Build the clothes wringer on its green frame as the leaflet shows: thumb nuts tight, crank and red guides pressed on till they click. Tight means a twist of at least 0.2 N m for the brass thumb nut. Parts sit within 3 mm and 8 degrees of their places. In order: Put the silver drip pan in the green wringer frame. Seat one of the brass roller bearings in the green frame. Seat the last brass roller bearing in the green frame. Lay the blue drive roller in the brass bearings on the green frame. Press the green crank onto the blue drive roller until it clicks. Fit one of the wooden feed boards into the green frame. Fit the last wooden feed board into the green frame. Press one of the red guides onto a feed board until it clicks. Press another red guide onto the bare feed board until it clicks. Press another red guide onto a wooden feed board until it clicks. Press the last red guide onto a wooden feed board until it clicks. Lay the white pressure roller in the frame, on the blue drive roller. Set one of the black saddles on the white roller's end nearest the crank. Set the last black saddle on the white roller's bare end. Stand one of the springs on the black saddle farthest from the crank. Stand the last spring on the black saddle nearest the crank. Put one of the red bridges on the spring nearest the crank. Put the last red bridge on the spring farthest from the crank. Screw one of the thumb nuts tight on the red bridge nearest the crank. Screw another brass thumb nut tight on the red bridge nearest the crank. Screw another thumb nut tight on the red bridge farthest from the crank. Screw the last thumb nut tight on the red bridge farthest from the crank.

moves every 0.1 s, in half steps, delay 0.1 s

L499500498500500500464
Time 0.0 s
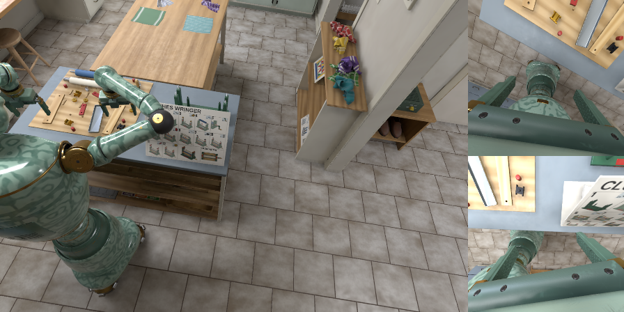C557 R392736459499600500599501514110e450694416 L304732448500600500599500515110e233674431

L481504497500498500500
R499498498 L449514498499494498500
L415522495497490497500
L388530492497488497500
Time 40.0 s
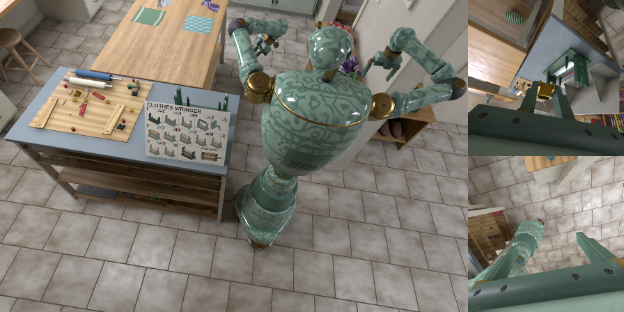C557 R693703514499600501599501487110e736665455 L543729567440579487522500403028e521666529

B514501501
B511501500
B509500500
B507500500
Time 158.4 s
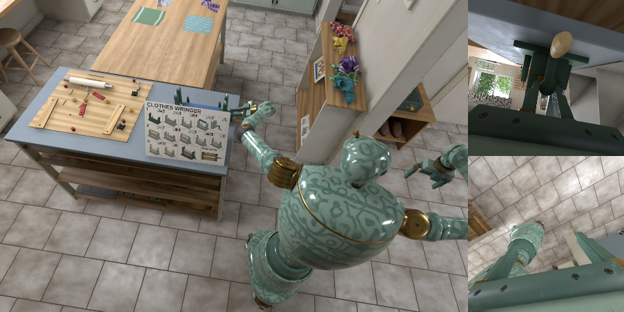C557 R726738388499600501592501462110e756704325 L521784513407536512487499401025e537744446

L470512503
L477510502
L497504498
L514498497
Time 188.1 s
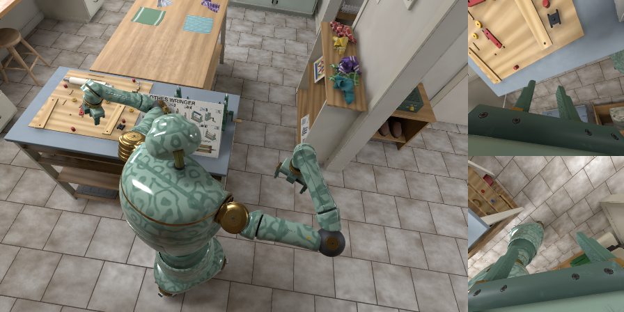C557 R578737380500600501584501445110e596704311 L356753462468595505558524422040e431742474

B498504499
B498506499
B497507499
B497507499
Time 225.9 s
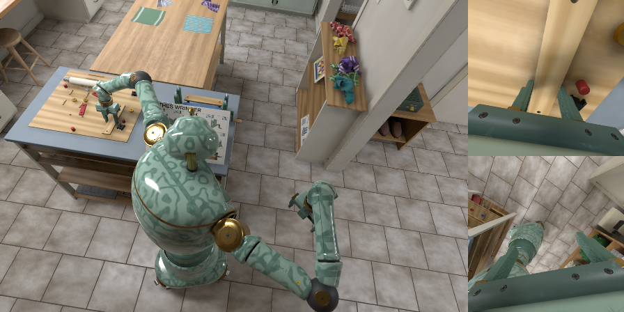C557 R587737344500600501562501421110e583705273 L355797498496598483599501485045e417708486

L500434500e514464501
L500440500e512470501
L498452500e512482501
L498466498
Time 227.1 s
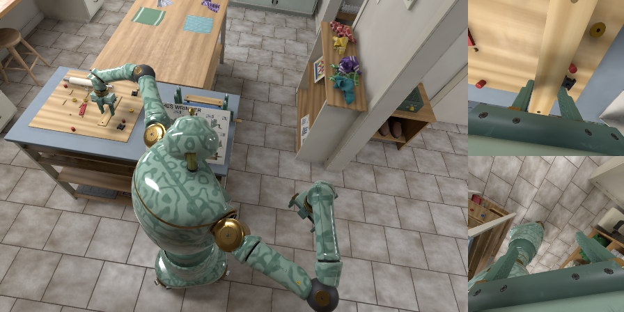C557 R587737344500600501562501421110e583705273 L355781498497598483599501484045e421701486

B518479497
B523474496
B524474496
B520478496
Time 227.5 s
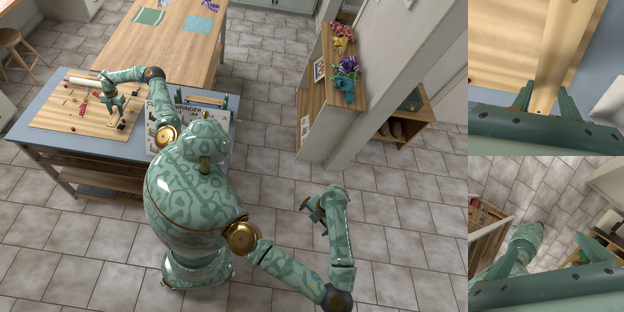C557 R602738339500600501561501420110e596705269 L371781497496598483599501483045e436701484

B513485497
hold
hold
hold
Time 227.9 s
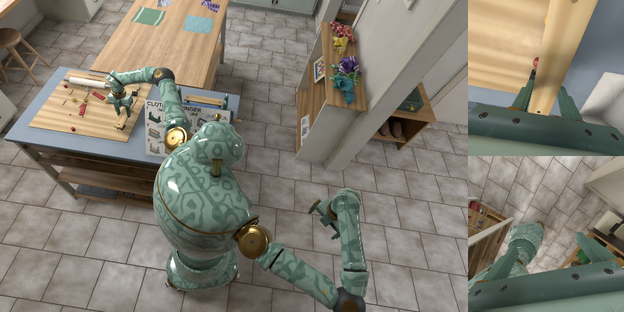C557 R606737338500600501560501420110e600705268 L376781496496598483598501483045e442701483

hold
hold
hold
hold
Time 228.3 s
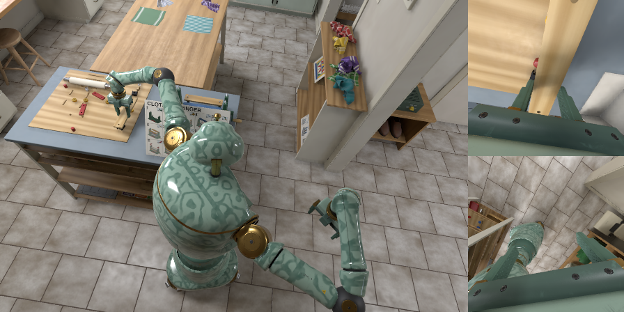C557 R606738338500600501560501420110e600705268 L376781496496598483598501483045e442701483

hold
hold
L502466500502510498500
L506430504502522496500
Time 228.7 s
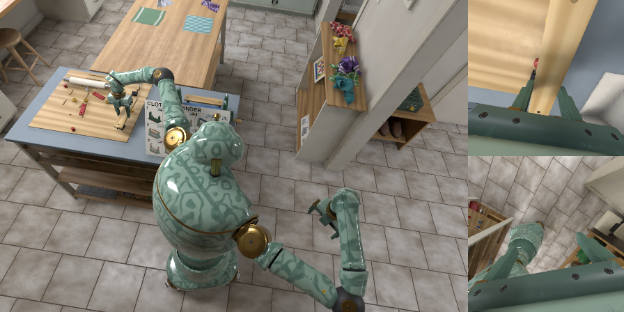C557 R606737338500600501560501420110e600705268 L376781496496598483598501482045e442701483

L518400510504534494500
L534388517504540492500
L557396530504542494500
L579414538504544498500e576440490
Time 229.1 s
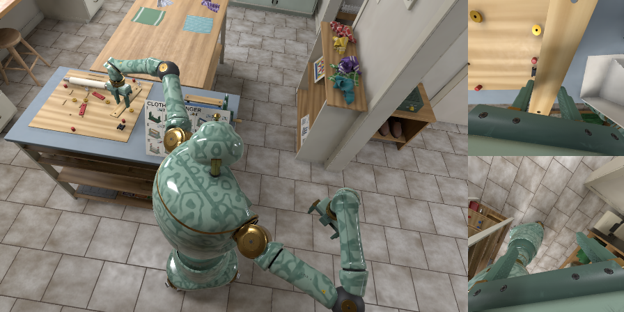C557 R606737338500600501560501420110e600705268 L381759499496599487590498457045e448692483

L601440547504544500500
L613460551502544500500
L621472545502546500500
L623474537502546500500
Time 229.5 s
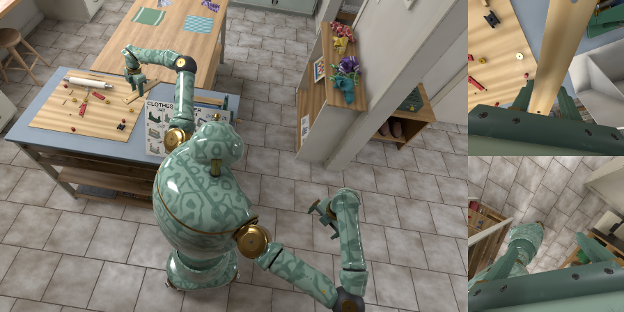C557 R606737338500600501560501420110e600705268 L403748509492599492572500431045e467682481

L625474525502544500500e603474465
L630474517502544500500e601474455
L630474505502544500500
L628474497502544502500
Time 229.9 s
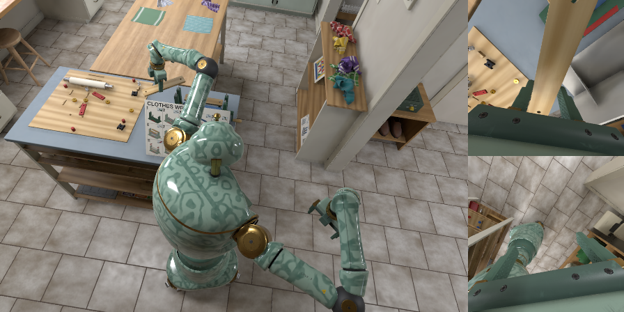C557 R606737338500600501560501420110e600705268 L430742514489599497546503411045e490677474

L626474487500544504500
L627478477500544504500
L625494469498546504500
L617514467496544506500e576510422
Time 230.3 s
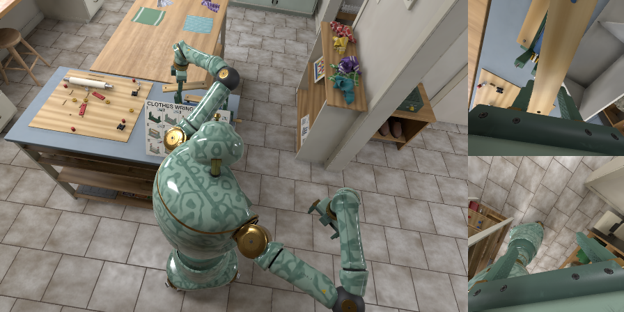C557 R606737338500600501560501420110e600705268 L457737510485599503515505401045e511675459

L585540476494538506500
L548558487494528504500
L520556495496518502500
L506540498498510500500
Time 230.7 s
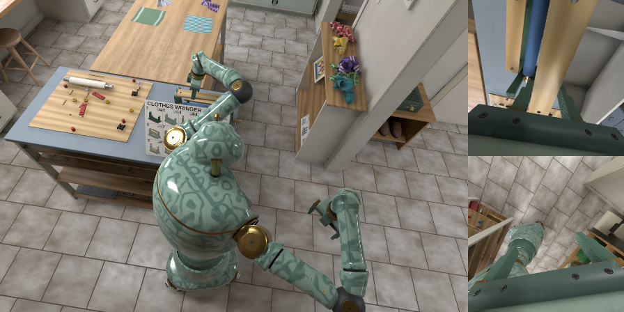C557 R606737338500600501560501420110e600705268 L472747506482598503488501401045e525681447

L500520498
L498506498500502500500
hold
hold
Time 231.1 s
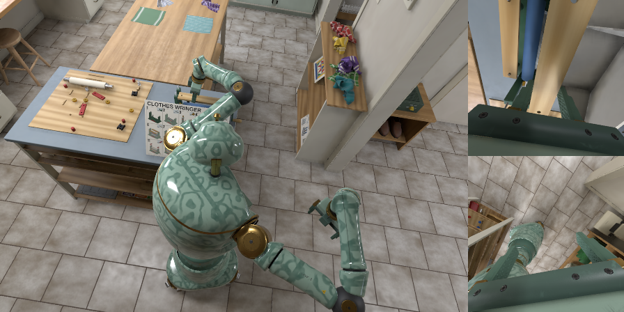C557 R606737338500600501560501420110e600705268 L473750506482598503486501401045e525682448

L500516502
L498534504498500500500
L498552504
L498562502
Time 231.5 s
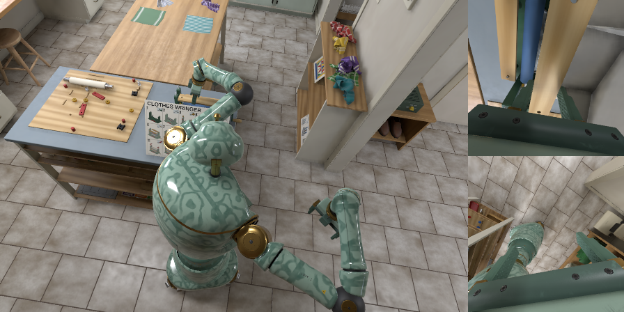C557 R606737338500600501560501420110e600705268 L472755507482598503486500401045e525684449

L498566498
L498564498
L498552498e500524514
L500538500e500512508
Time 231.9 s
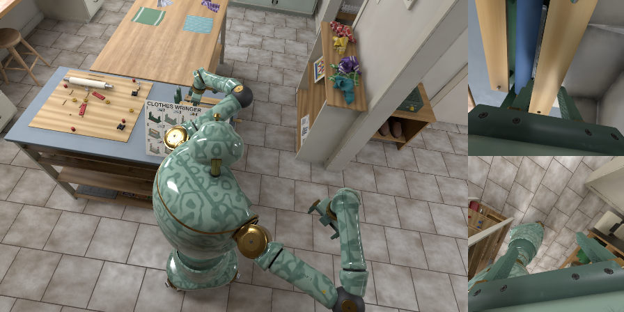C557 R606737338500600501560501420110e600705268 L472769507482598502486500401045e527691453

L500524500e500510506
L500514500
hold
L500502500
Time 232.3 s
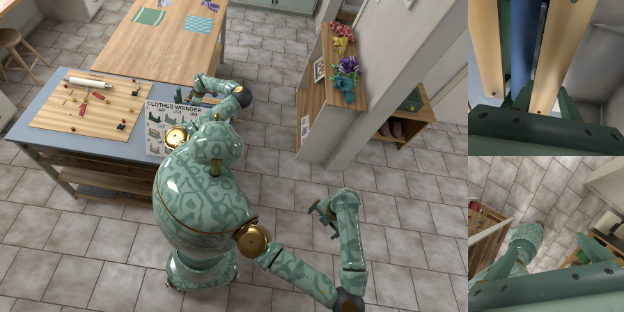C557 R606737338500600501560501420110e600705268 L472774507482598502486500401045e526694455

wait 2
L498498498
L498500498500498500500
L500502498
L500506498
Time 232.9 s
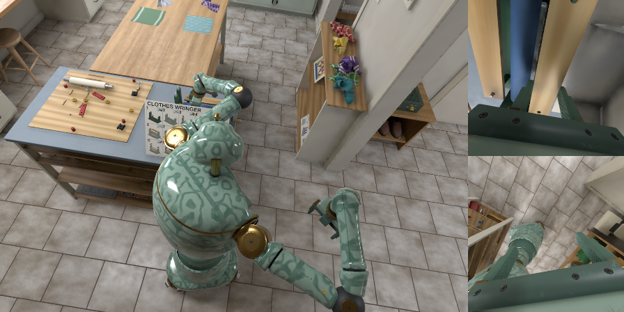C557 R606737338500600501560501420110e600705268 L472775506482598502487500401045e527695455

L500508500500500498500
L498510500
L498510500
L500508500
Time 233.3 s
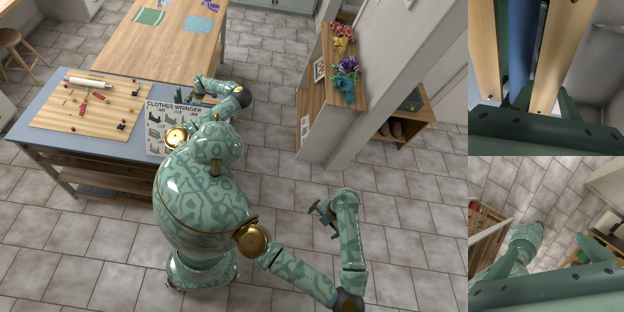C557 R606737338500600501560501420110e600705268 L472777507483598503487500401045e526696456

L500510498
L500510498
L498510498
L498510498
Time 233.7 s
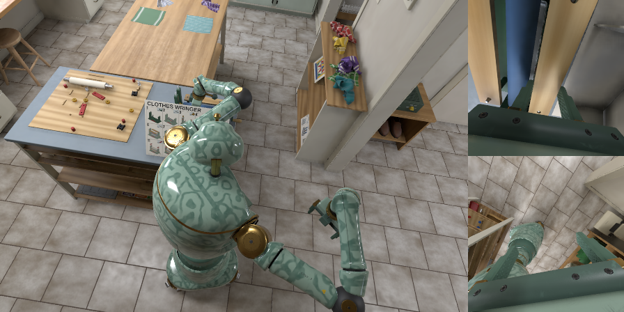C557 R606737338500600501560501420110e600705268 L472779507483598503487500401045e526697456

L498510498
L500510498500500500500
L500508498
L500508498
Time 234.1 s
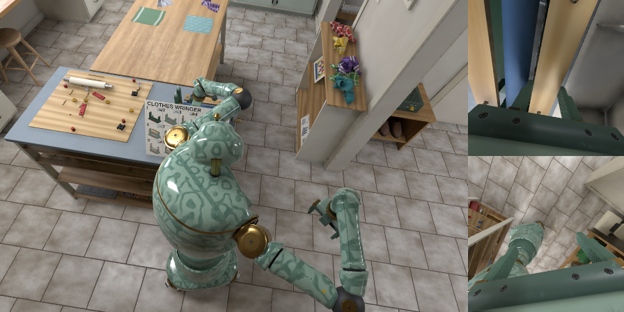C557 R606737338500600501560501420110e600705268 L472781507483598503486501401045e527698456

L498510500
hold
L500500500500500500500
hold
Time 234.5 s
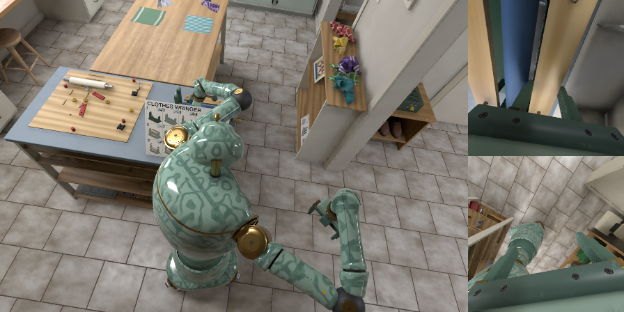C557 R606738338500600501560501420110e600705268 L472782507483598503486501401045e527699457

hold
hold
L498500500
L498500500500500500510
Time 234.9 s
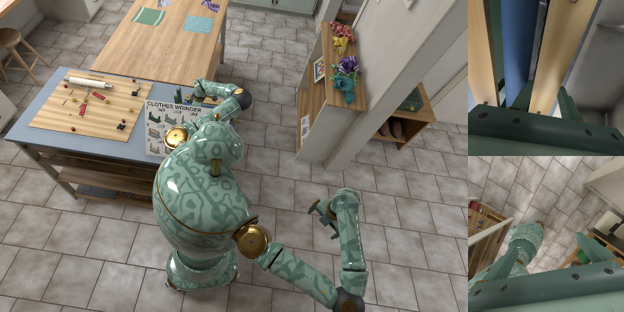C557 R606737338500600501560501420110e600705268 L472782507483598503486501401045e527699456

L498500500500500500505
hold
hold
L500482500500498500500
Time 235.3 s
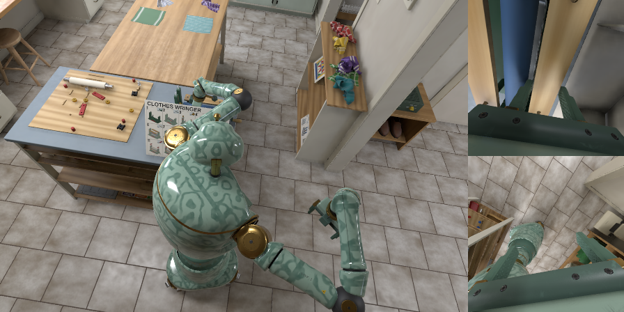C557 R606737338500600501560501420110e600705268 L472782507483598503486501401050e527699456

L500452500500496500500
L496418500504482498500
L488392498506456494500
L468386497508438492500
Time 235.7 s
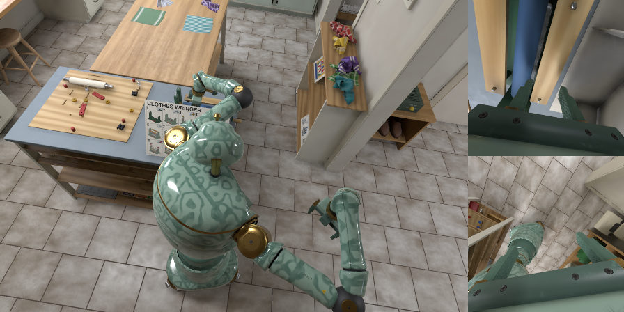C557 R606737338500600501560501420110e600705268 L472769507483598504496503400050e527693454

L440394498508434492500
L414418500508434492500e439444530
L392448499506436492500e427458548
L378476497504438494500e416476562
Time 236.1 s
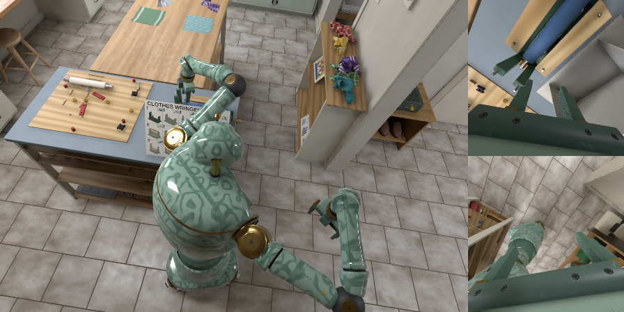C557 R606738338500600501560501420110e600705268 L458749507488599503543508410050e518680456

L372496497504442494500
L372514495504446494500
L376530493504452496500
L378540491502456496500
